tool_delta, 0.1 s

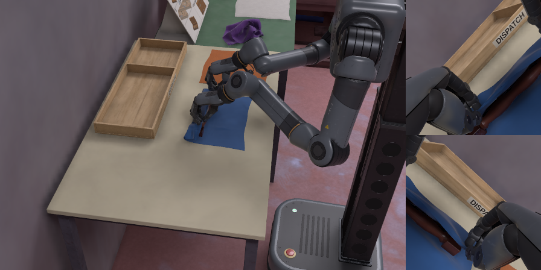R 46 1070 1529, -16 98 8, -97 -17 16, 0, tips 17 43 121, 24 56 124, 6 54 123, -13 52 121. L 0 1071 1351, -18 98 -3, 93 16 -34, 0, tips 17 -43 122, 24 -57 124, 6 -54 123, -13 -52 121. Base. Camera 1120, 0 65 76, 100 0 0

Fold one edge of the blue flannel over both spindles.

R500487504499499500500t501508497i499493497m500498499r500500500 L502513504500500500500t501491496i499508497m500501500r500499500
